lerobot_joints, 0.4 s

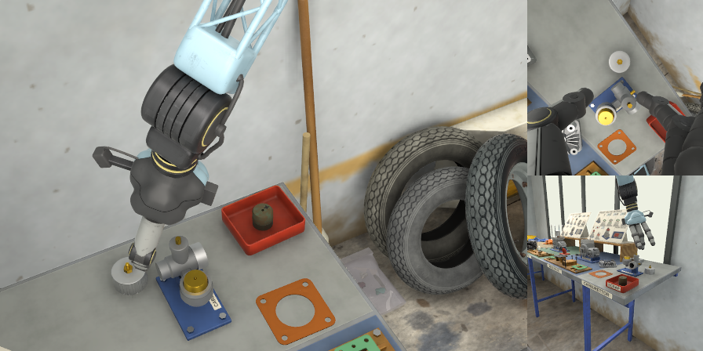R joints 36 71 35 89 97 -35 -17, 820 -191 156, 22 -15 -96, -43 -90 4, 64, tips 0 -45 176, 30 120 161, 0 43 178, -30 120 161. Torso joints 794. Camera 803 567 1045, -13 -68 -72, -98 19 -1
{"j1.pos": 36.0, "j2.pos": 71.0, "j3.pos": 35.1, "j4.pos": 89.2, "j5.pos": 96.9, "j6.pos": -34.9, "j7.pos": -16.6, "grip.pos": 42, "thumb_x.pos": 0.0, "thumb_y.pos": -44.6, "thumb_z.pos": 175.6, "index_x.pos": 30.3, "index_y.pos": 119.6, "index_z.pos": 160.8, "middle_x.pos": 0.0, "middle_y.pos": 42.8, "middle_z.pos": 178.0, "ring_x.pos": -30.3, "ring_y.pos": 119.9, "ring_z.pos": 161.3, "t1.pos": 793.6}

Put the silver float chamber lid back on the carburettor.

{"j1.pos": 38.8, "j2.pos": 83.9, "j3.pos": 46.2, "j4.pos": 66.9, "j5.pos": 113.6, "j6.pos": -51.0, "j7.pos": -50.8, "grip.pos": 43, "thumb_x.pos": 0.0, "thumb_y.pos": -46.0, "thumb_z.pos": 175.6, "index_x.pos": 30.3, "index_y.pos": 124.6, "index_z.pos": 156.7, "middle_x.pos": 0.0, "middle_y.pos": 43.5, "middle_z.pos": 178.0, "ring_x.pos": -30.3, "ring_y.pos": 125.3, "ring_z.pos": 157.0, "t1.pos": 793.5}
